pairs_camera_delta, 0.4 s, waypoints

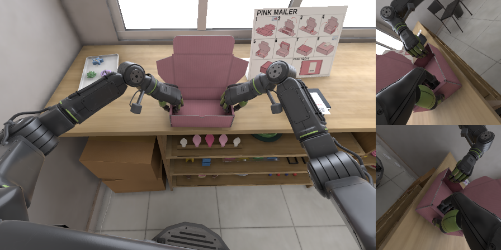R 168 -59 691, 1 39 92, -100 0 1, 5, tips 15 38 124, 20 58 125, 4 58 126, -13 59 121, -28 57 110. L -61 -60 694, 0 38 92, -100 -1 0, 5, tips 15 -35 124, 21 -55 125, 4 -56 125, -13 -55 122, -28 -55 110. Base. Head 8 53. Camera 1370, 0 -60 -80

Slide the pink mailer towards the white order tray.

R: position x=-42 y=-23 z=+16 rotation rx=+0.1 ry=-0.9 rz=-0.6 grip=-5 thumb thumb_x=+1 thumb_y=+13 thumb_z=-5 index index_x=+0 index_y=-7 index_z=-2 middle middle_x=+0 middle_y=-7 middle_z=-3 ring ring_x=+1 ring_y=-1 ring_z=+0 little little_x=+0 little_y=-3 little_z=-1 | L: position x=-44 y=-18 z=+15 rotation rx=-0.1 ry=-0.9 rz=-1.3 grip=-5 thumb thumb_x=+1 thumb_y=-13 thumb_z=-5 index index_x=+0 index_y=+7 index_z=-2 middle middle_x=+0 middle_y=+3 middle_z=-1 ring ring_x=+0 ring_y=+4 ring_z=-2 little little_x=+1 little_y=+3 little_z=-1 | base forward=+0 left=+0 turn_left=+0.0 | head pan=+0.1 tilt=-0.1
